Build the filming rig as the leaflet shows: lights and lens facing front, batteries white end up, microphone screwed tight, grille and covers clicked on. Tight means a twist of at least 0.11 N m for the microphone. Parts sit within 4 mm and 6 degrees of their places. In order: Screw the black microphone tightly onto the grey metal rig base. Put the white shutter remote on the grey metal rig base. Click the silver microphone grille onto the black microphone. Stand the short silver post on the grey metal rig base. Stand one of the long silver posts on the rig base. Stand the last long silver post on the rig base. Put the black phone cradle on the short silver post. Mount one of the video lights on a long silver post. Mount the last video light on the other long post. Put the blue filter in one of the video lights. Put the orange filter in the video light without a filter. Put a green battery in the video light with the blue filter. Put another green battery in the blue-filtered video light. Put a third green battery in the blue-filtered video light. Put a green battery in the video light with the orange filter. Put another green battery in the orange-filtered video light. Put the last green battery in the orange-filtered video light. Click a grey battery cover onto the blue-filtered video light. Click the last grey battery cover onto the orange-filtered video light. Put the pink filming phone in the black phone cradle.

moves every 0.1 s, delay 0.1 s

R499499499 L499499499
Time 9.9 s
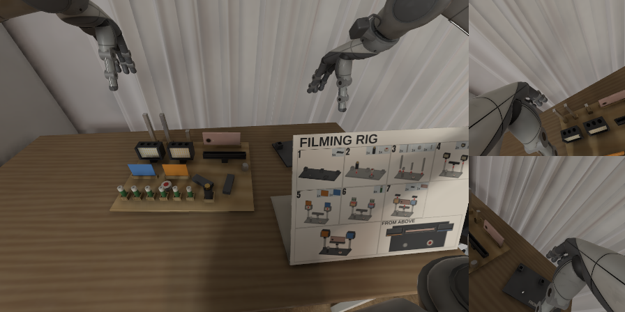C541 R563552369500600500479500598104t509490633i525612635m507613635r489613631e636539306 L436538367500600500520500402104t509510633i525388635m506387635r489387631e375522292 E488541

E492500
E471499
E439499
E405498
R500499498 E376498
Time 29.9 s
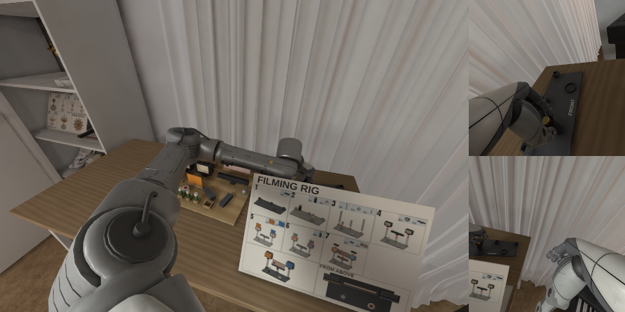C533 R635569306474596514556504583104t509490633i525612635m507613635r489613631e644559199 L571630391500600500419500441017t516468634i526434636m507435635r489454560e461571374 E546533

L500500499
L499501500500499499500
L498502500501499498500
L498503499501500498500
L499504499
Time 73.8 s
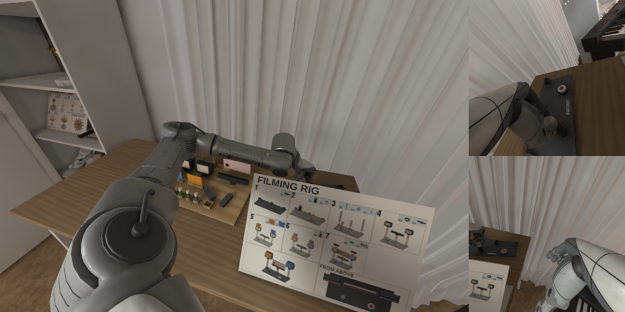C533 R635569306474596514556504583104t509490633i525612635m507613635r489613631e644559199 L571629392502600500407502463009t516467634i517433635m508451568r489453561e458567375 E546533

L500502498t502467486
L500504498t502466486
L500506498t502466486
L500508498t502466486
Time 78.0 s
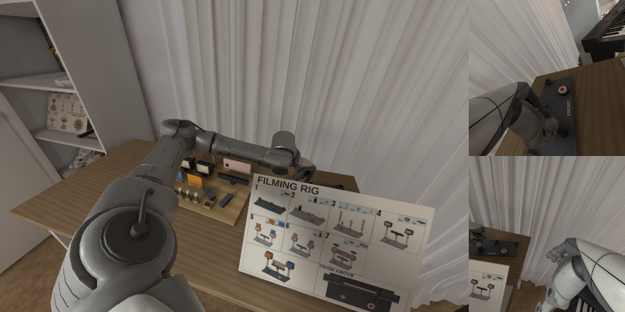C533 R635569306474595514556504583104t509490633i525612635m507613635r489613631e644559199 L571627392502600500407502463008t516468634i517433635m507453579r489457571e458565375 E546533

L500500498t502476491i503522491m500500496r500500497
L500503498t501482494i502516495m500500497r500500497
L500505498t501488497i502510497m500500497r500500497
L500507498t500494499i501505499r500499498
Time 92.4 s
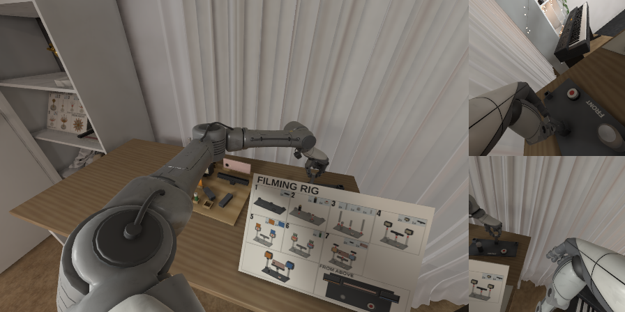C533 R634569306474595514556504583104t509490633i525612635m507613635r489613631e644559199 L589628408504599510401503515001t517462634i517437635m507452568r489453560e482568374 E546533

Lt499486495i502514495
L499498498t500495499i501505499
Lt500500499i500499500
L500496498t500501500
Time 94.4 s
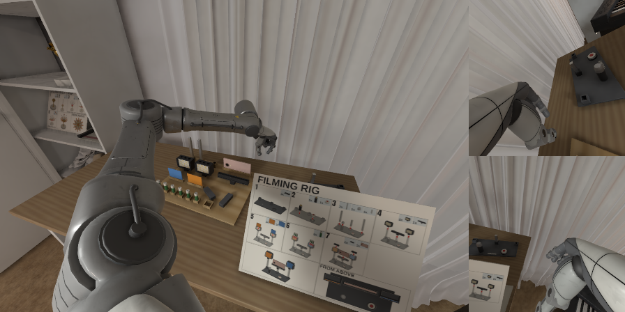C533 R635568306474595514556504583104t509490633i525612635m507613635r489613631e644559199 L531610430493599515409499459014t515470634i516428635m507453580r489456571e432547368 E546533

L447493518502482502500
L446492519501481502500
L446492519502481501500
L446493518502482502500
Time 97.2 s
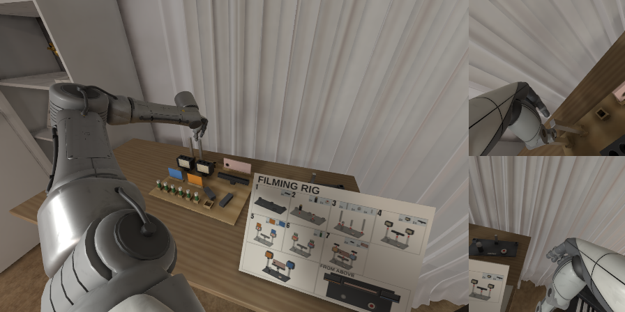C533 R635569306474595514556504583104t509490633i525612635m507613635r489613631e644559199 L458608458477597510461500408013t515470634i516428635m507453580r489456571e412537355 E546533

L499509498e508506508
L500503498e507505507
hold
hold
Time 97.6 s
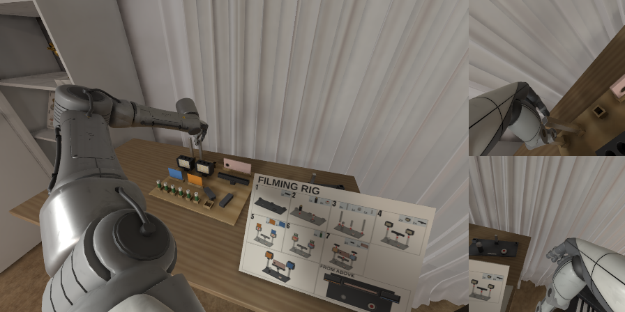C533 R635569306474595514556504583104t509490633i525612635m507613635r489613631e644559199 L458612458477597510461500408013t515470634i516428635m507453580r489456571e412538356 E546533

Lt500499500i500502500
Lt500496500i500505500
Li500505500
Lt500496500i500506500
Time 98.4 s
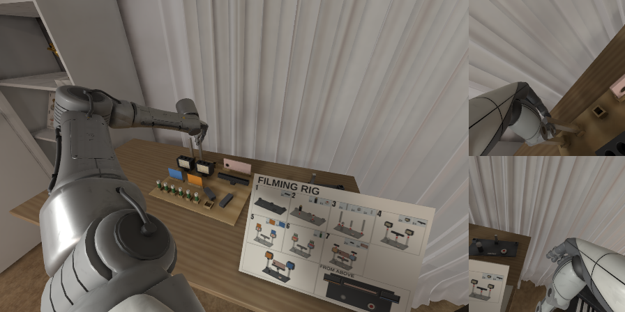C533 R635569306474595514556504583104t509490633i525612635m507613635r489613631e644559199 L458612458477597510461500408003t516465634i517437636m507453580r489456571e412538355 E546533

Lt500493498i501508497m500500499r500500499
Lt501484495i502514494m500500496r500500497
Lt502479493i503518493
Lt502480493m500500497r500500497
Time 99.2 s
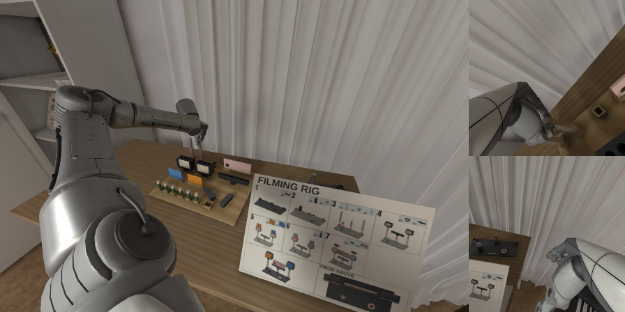C533 R635569306474595514556504583104t509490633i525612635m507613635r489613631e644559199 L458612458477597510461500408001t516463634i517439635m507453574r489456565e412538355 E546533

Lt501481493m500500497r500499497
Lt501481493m500500497r500499497
Lt501481493m500500497
Lt501481493m500499497r500499499
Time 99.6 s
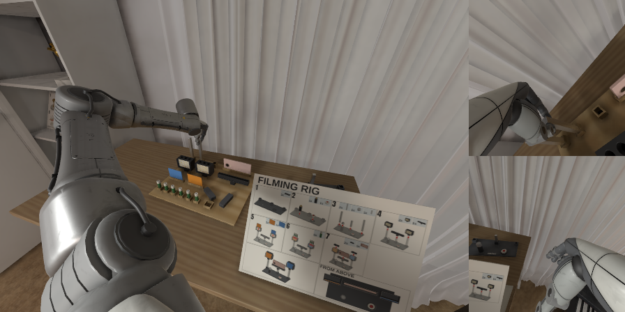C533 R635569306474595514556504583104t509490633i525612635m507613635r489613631e644559199 L458612458477597510461500408001t516463634i517439635m507453570r489455561e412538355 E546533

L500498498t501481493r500499499
L500494498t501481493
L500488498t501481493
L500481498t501481493
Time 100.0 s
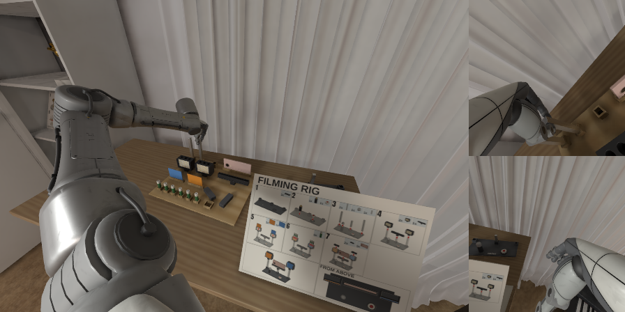C533 R635569306474596514556504583104t509490633i525612635m507613635r489613631e645559199 L458610458477597510461500408002t516463634i517439635m507452568r489454560e412537355 E546533

L500477498t501481493
L500480498t501481493
L500485498t501481493
L500491498t501482493
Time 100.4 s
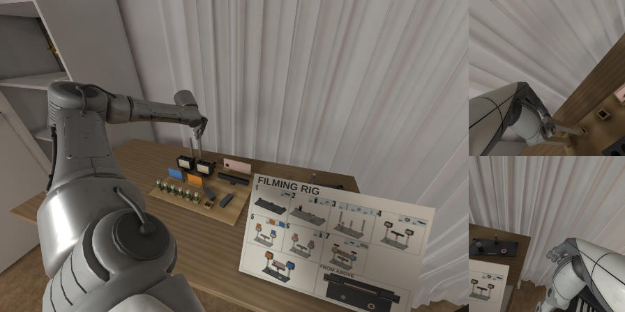C533 R635569306474595514556504583104t509490633i525612635m507613635r489613631e644559199 L458603458477597510461500408002t516463634i517439635m507452568r489454560e411535354 E546533

Lt501482493
Lt501482494
Lt501482494
Lt501482494
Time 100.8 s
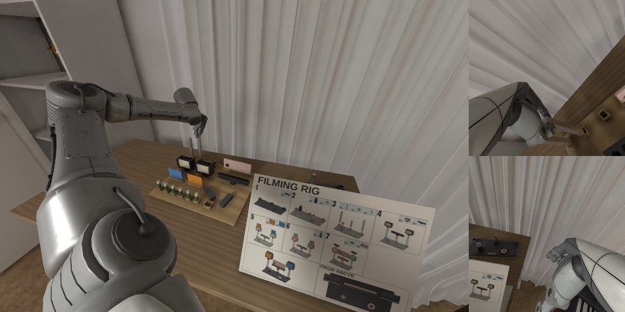C533 R635569306474595514556504583104t509490633i525612635m507613635r489613631e645559199 L458602458477597510461500408002t516463634i517439635m507452568r489454560e411535354 E546533

Lt501481493
Lt501481493e508501506
Lt501481493
Lt501482494e509498506
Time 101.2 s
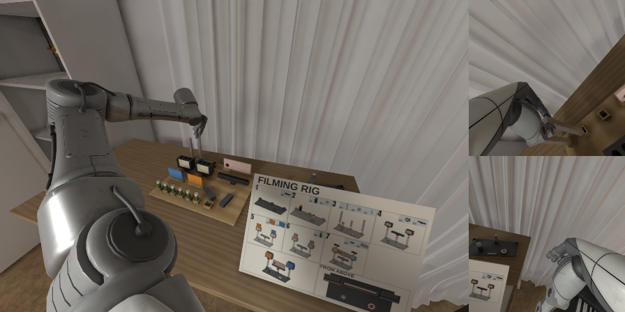C533 R635569306474596514556504583104t509490633i525612635m507613635r489613631e645559199 L458602458477597510461500408002t516463634i517439635m507452568r489454560e412534354 E546533

Lt501482494
Lt501482493e510496506
Lt501481493
Lt501481494e511494506
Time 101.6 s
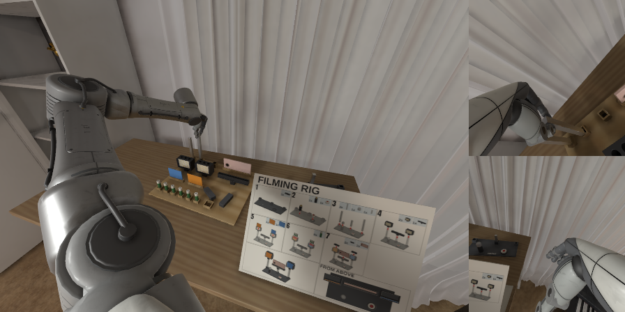C533 R635569306474596514556504583104t509490633i525612635m507613635r489613631e645559199 L458602458477597510461500408002t516463633i517439635m507452568r489454560e413531354 E546533

Lt501482494
Lt501482493e512494507
Lt501481493
Lt501482493e513493507
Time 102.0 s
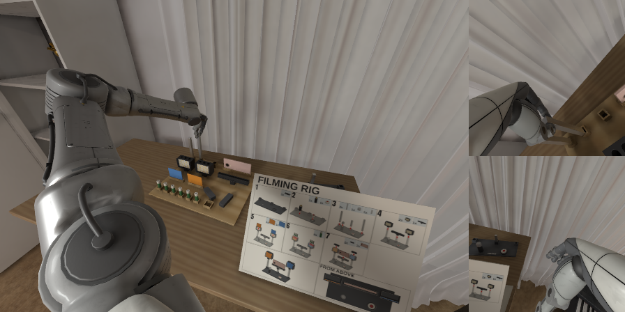C533 R635569306474596514556504583104t509490633i525612635m507613635r489613631e644559199 L458602458477597510461500408002t516463633i517439635m507452568r489454560e414529354 E546533

Lt501482494
Lt501482494e515490507
Lt501482494
Lt501481493e514492507
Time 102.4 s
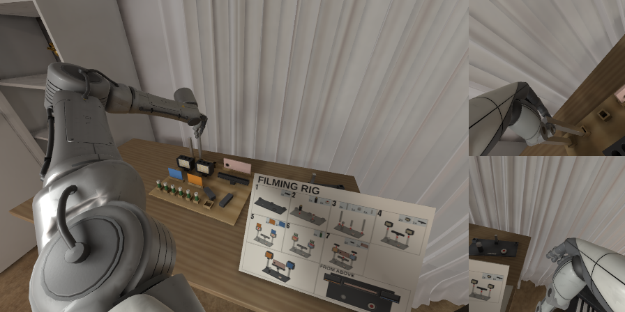C533 R635569306474595514556504583104t509490633i525612635m507613635r489613631e644559199 L458602458477597510461500408002t516463634i517439635m507452568r489454560e416526354 E546533

Lt501481493
Lt501482493
Lt501482494
Lt501482494
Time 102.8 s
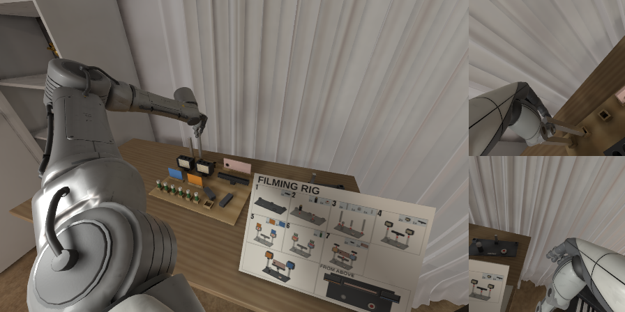C533 R635569306474595514556504583104t509490633i525612635m507613635r489613631e644559199 L458602458477597510461500408002t516463633i517439635m507452568r489454560e416525354 E546533

L500496497t501482494
L500489497t501481493
L504480496t501481493e505500504
L514471493500501500500t501482493e505500504
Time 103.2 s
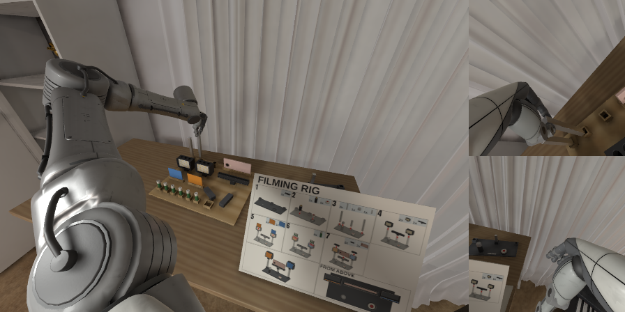C533 R635569306474595514556504583104t509490633i525612635m507613635r489613631e645559199 L458598458477597510461500408002t516463634i517439635m507452568r489454560e415525353 E546533

L525470489500503500500t501482494e507499505
L539477485500506500500t501482494e512498508
L549486482500509500500t501482494e518495511
L553493481499510500500t501481493
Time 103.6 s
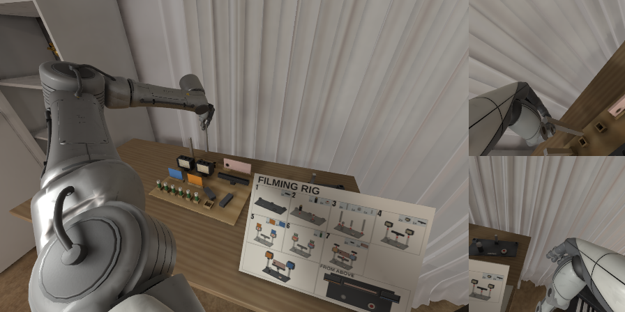C533 R635569306474596514556504583104t509490633i525612635m507613635r489613631e645559199 L473589453478597512454500411002t516463634i517439635m507452568r489454560e416525354 E546533

L553495480500511500500t501481493
L553497480500511499500t500482493
L552496480500512499500t500482494
L553496480500513499500t500482494
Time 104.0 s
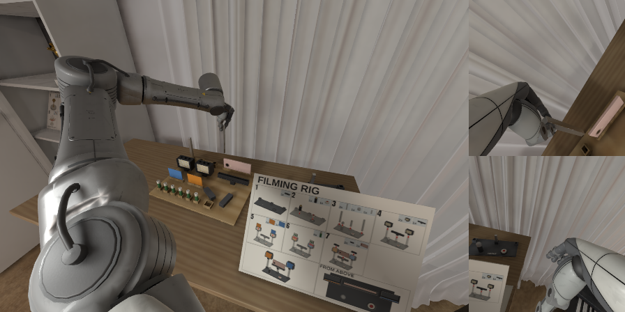C533 R635569306474596514556504583104t509490633i525612635m507613635r489613631e644559199 L492588446480597515442501419002t516463633i517439635m507452568r489454560e421523357 E546533

L553496480500513499500t500482494e531492513
L553497480500513499500t500481493e533491513
L553496480500514499500t500481493e534492512
L553497480500515499500t500481493
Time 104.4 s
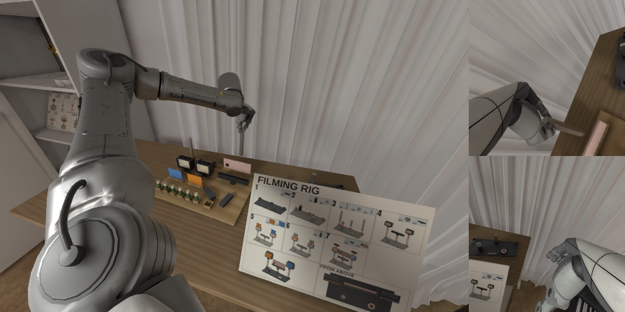C533 R635569306474596514556504583104t509490633i525612635m507613635r489613631e644559199 L517587438484597519426501433002t516463634i517439635m507452568r489454560e433519361 E546533

L552496480500515499500t500482494
L552497480500514499500t500482494
L552496480500514499500t500482494
L552496480500514499500t500481493e541496509
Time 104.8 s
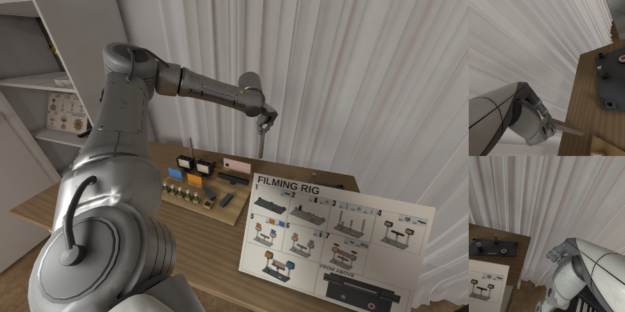C533 R635569306474596514556504583104t509490633i525612635m507613635r489613631e644559199 L540586430489597522413501450002t516463634i517439635m507452568r489454560e446518365 E546533

L553496480501515499500t500481493e543496508
L553496480501515499500t500481493e544499507
L552497480500514499500t500482494e545502506
L552497481500514499500t500482494e546504505
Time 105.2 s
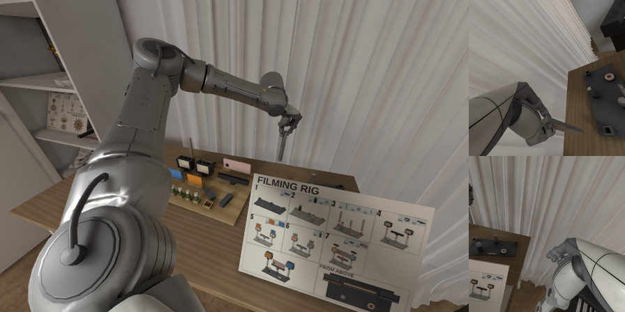C533 R635569306474596514556504583104t509490633i525612635m507613635r489613631e644559199 L562585423495597523405502469002t516463634i517439635m507452568r489454560e461516367 E546533

L552497481501514499500t500482494e547506504
L552496480501513499500t500481493
L552496480500513499500t500481493
L552496480500512499500t500481493
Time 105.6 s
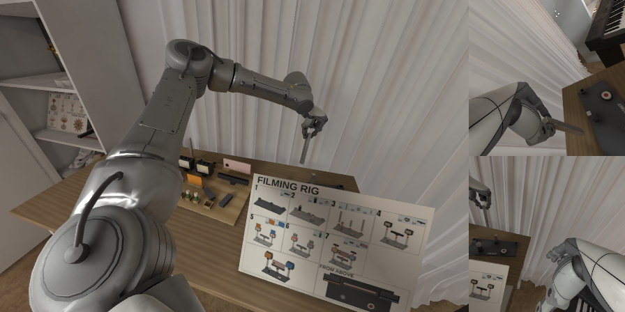C533 R635569306474596514556504583104t509490633i525612635m507613635r489613631e644559199 L584584416500597524401503488002t516463634i517439635m507452568r489454560e478517367 E546533

L552497480501512499500t500482494
L553497480501511499500t500482494e554518494
L552501480501510500500t500482494e555521490
L550508480501509499500t500481493e555527490
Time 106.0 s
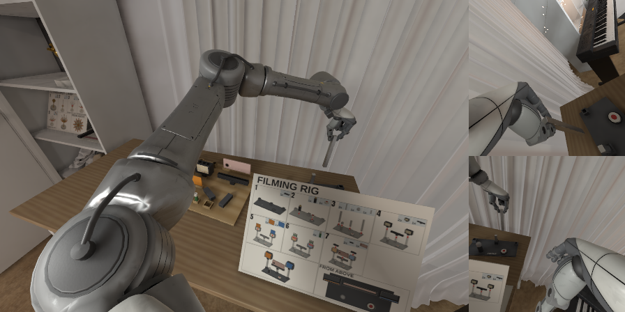C533 R634569306474596514556504583104t509490633i525612635m507613635r489613631e644559199 L606583409504597524400503505002t516463634i517439635m507452568r489454560e498523365 E546533

L544520482500508499500t500481493e551533489
L533532487500506499500t500481493
L520539491t500482493
L508536494t500482494i504519492
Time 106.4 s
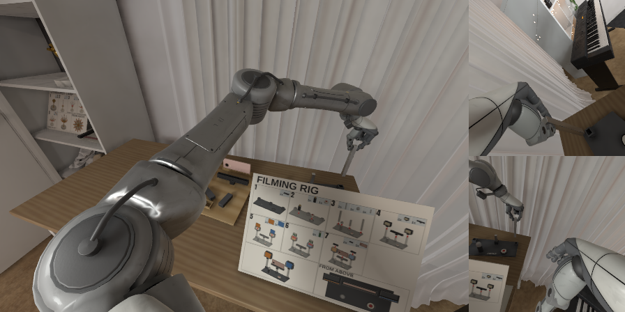C533 R634569306474595514556504583104t509490633i525612635m507613635r489613631e643559199 L621595403506597523401503513002t516463633i517439635m507452568r489454560e512533362 E546533

L501526496501500499500t500482494
L499516497t500482494
L499509497t500482494
L499503497t500482493
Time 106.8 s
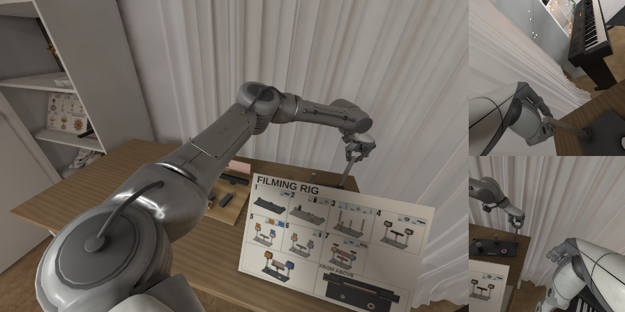C533 R634569306474596514556504583104t509490633i525612635m507613635r489613631e644559199 L622604403507597523401504513001t516463634i521439635m507452568r489454560e513538362 E546533

Lt501481493
Lt501481493
Lt501482494
L499499498501498500500t501482494
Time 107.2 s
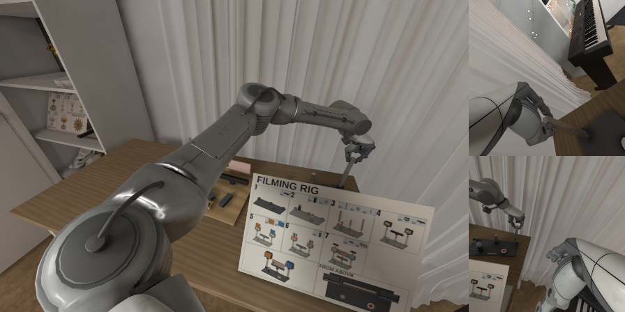C533 R634569306474595514556504583104t509490633i525612635m507613635r489613631e644559199 L622604403507597524401504513001t516463634i521439636m507452568r489454560e513538362 E546533

L499499498502493498500t502482494e505497497
L499499496502489496500t502482493
L498498496502486495500t502481493
L497500496502488496500
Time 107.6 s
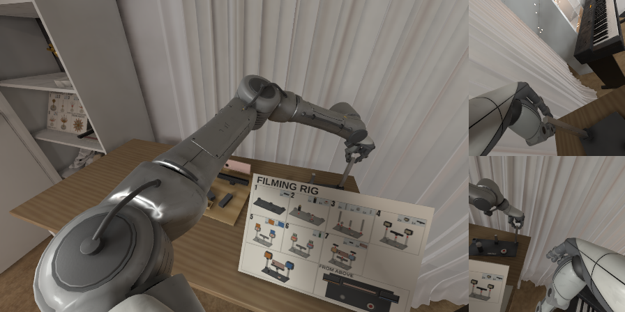C533 R634569306474595514556504583104t509490633i525612635m507613635r489613631e644559199 L622605403507596527400508500001t516463633i521439636m507452568r489454560e512532361 E546533

L498502496501493497500
L498505496e507506498
L498506497
L498504496
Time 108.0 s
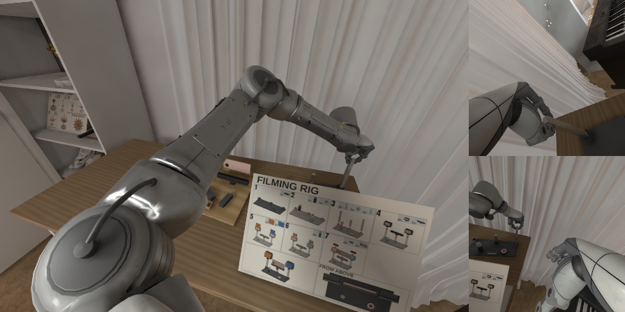C533 R634569306474595514556504583104t509490633i525612635m507613635r489613631e644559199 L622605403508596528401511494001t516463633i521439636m507452568r489454560e513529360 E546533

L498506496
L498499497
R500501499
hold
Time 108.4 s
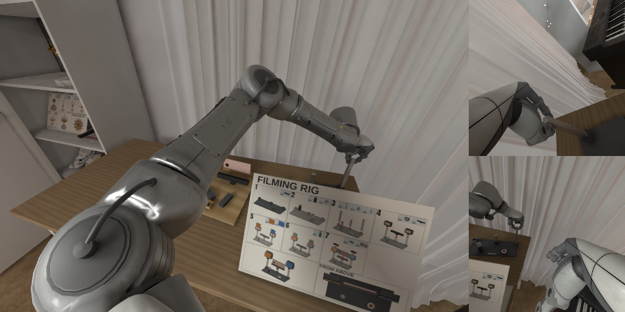C533 R634569306474595514556504583104t509490633i525612635m507613635r489613631e644559199 L622605403508596528401511494001t516463633i521439636m507452568r489454560e513529360 E546533

Lt505482494
Lt505482494
Lt505482494
L499499497t506481494
L499496496t506481494
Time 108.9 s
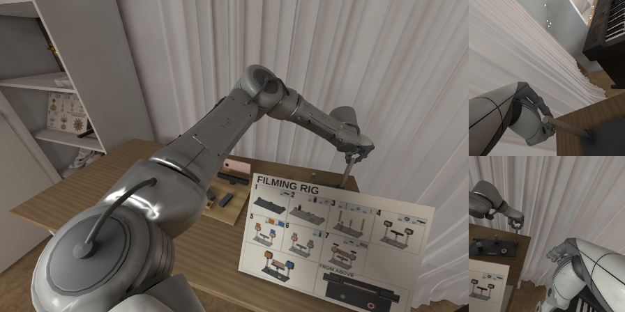C533 R634569306474595514556504583104t509490633i525612635m507613635r489613631e644559199 L622605403508596528401510494001t516463634i521439636m507452568r489454560e513529360 E546533

L499495496t506481493
Lt507481493
Lt507481493
Lt507481493
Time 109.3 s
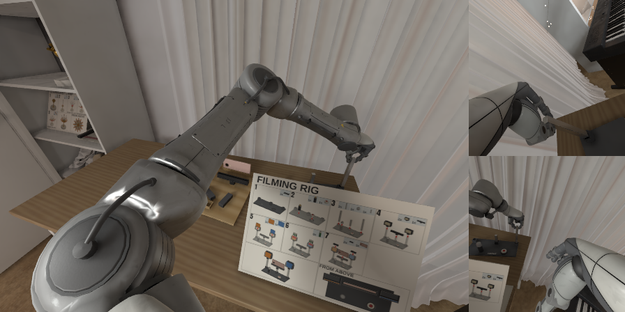C533 R634569306474595514556504583104t509490633i525612635m507613635r489613631e644559199 L622604403508596528401510494001t516462634i521439636m507452568r489454560e512528360 E546533

Lt507482494
Lt508482494
Lt508481493
Lt508481493
L497500496t508481493
Lt509481493
